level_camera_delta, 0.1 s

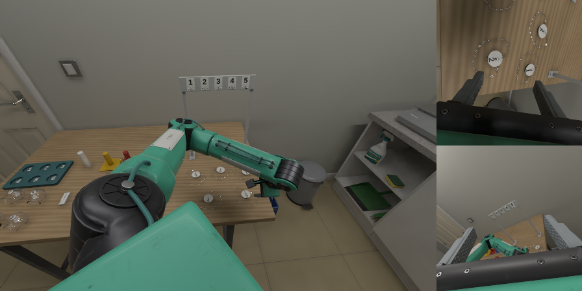R 447 52 141, -37 7 93, 85 44 30, 110. L 148 553 438, -24 82 51, -4 -54 84, 80. Camera 681, 0 63 77, 100 0 0

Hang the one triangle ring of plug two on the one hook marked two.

R500500500500500500500 L502521499499484500500
